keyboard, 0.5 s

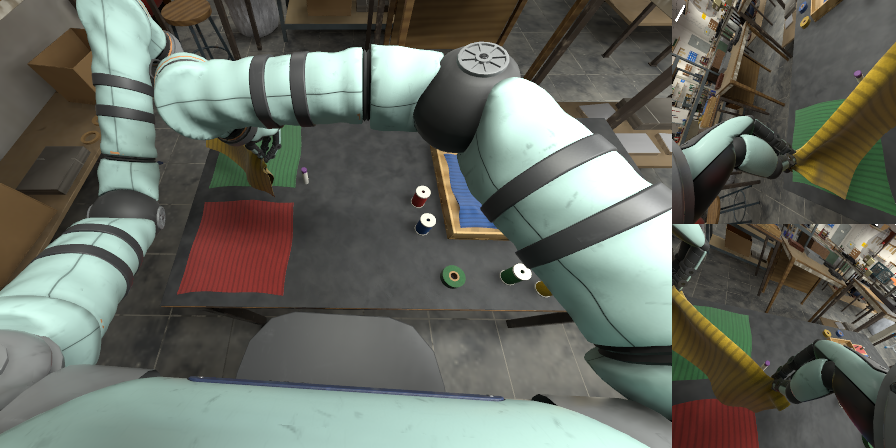R -148 369 336, -24 97 2, 67 15 73, 0, tips 14 38 103, 18 46 107, 2 40 105. L -283 370 484, -25 97 2, -67 -16 -73, 0, tips 14 -39 102, 19 -45 106, 4 -36 103. Base. Camera 583, -1 90 44, 100 1 0

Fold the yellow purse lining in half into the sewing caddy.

R> d1 s1 L> d1 r1 s1
